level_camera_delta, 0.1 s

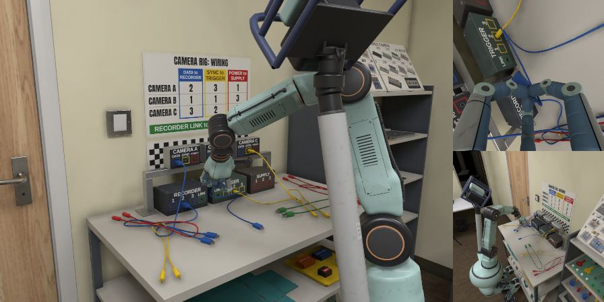R -25 334 1083, -4 81 59, -39 53 -75, 2, tips 0 -8 130, 8 4 132, -9 3 132. Base. Camera 1296, 0 20 98, 100 0 0

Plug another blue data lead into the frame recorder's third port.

R489515504507470493498t500501500i493497495m507498496
